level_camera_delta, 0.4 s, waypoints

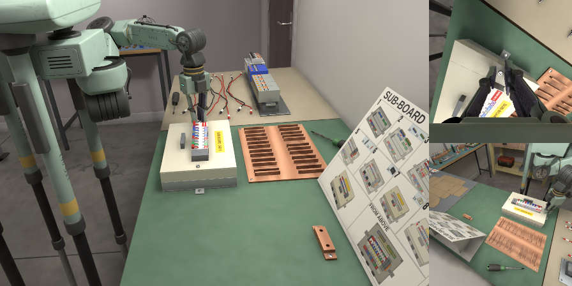R -83 445 1031, 0 100 0, 85 1 52, 16. Base. Camera 527, -3 47 88, 100 6 0

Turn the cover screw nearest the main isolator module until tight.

R497500496500395501500 B499500500
